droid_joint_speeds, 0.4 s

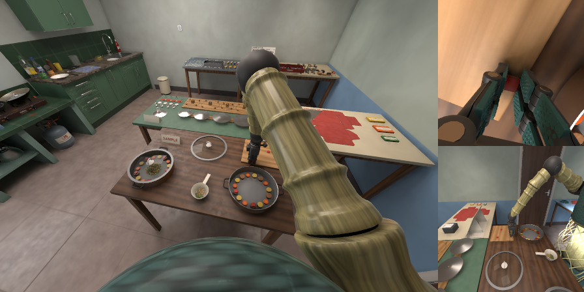R joints 113 -12 -17 91 42 -31 63, 784 -259 36, -1 -1 -100, -99 12 1, 20. Torso joints 750. Camera 132 -4 802, 72 -3 -69, -4 -100 0

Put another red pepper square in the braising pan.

[0.22, -0.03, 0.04, 0.18, -0.06, -0.02, -0.10, 0.85, 0.000]
